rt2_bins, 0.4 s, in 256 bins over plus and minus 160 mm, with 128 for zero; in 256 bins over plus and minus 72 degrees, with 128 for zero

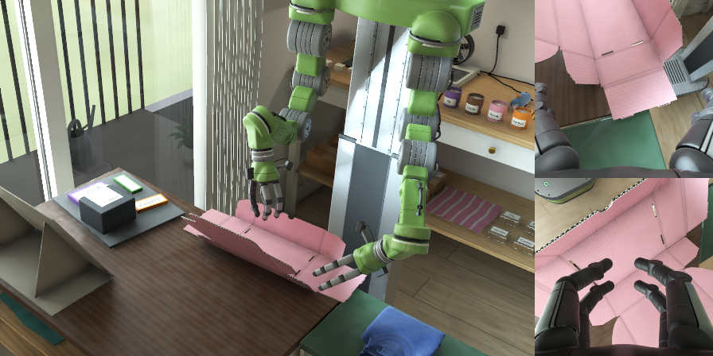R 473 -33 991, 18 29 -94, 38 86 34, 29, tips 19 -23 147, 18 22 147, -18 23 147, -18 -23 147. L 501 248 952, -7 -64 -77, -96 24 -12, 126, tips 18 101 127, 18 -100 130, -18 -103 129, -18 102 129. Base. Camera 1646 826 1968, -69 -51 -51, -62 79 5

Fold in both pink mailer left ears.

0 145 146 117 132 130 162 196 128 128 128 128 128 128 128 128 128 128 128 128 127 125 119 111 141 147 0 128 128 128 128 128 128 128 128 128 128 128 128 128 128 128
